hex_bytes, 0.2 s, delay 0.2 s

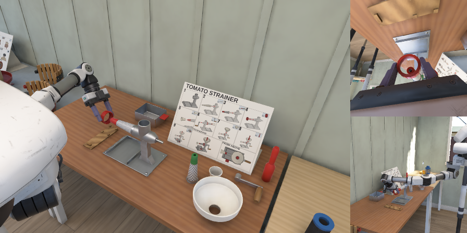R -293 665 949, 45 76 -47, 59 14 80, 58. Base. Camera 814, 2 57 82, 100 -4 0

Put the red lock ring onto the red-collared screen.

7FD7F77FC81E7F87B4909800800800
